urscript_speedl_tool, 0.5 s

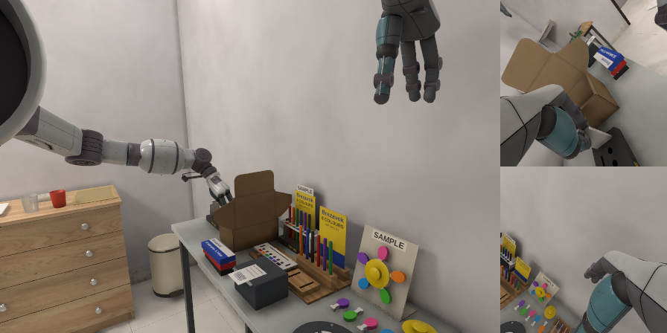R 253 -5 511, 0 100 0, 76 0 65, 119, tips 21 -14 152, 30 130 154, 6 130 155. L -109 451 1195, 31 94 13, -54 7 84, 1, tips 21 -46 153, 31 -67 155, 5 -69 155. Base. Camera 542, -1 21 98, 100 4 0

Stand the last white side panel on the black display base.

speedl(in_tool([0.000, 0.000, 0.000, 0.00, 0.00, 0.00]), a=5) # right
rq_move(0) # right
set_thumb([0.000, 0.000, 0.000]) # right
set_index([0.000, 0.000, 0.000]) # right
set_middle([0.000, 0.000, 0.000]) # right
speedl(in_tool([0.004, 0.001, 0.010, 0.00, 0.00, 0.00]), a=5) # left
rq_move(255) # left
set_thumb([0.000, 0.002, 0.001]) # left
set_index([0.000, 0.000, 0.000]) # left
set_middle([0.000, 0.000, 0.000]) # left
set_base([0.000, 0.000, 0.000])
